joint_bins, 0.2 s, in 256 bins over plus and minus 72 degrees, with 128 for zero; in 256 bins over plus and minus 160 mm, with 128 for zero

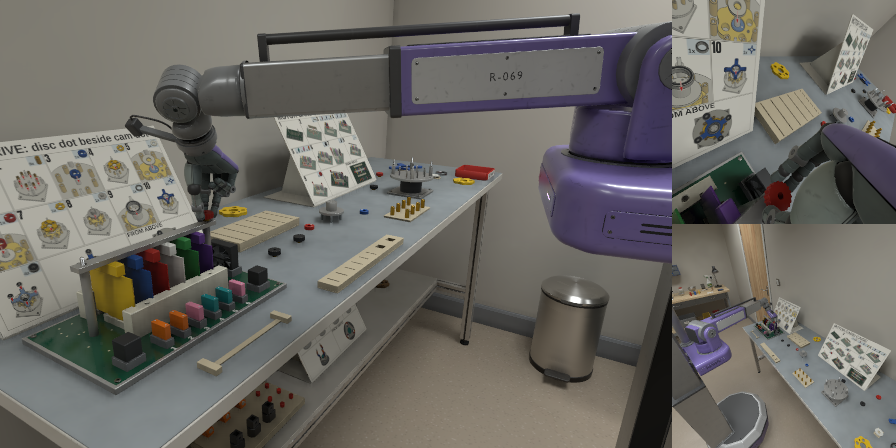R joints -18 86 185 -31 -90 100, 715 115 142, 0 10 -100, 16 -98 -10, 20, tips 15 28 122, 24 62 122, 6 63 123, -8 29 65, -17 31 57. Torso joints 704. Base. Camera 236 813 394, 30 -90 -32, -95 -32 2

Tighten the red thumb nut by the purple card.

129 128 158 137 108 164 14 128 128 128 128 128 128 128 129 128 128 128 127 128 128 128 128 128 128 128
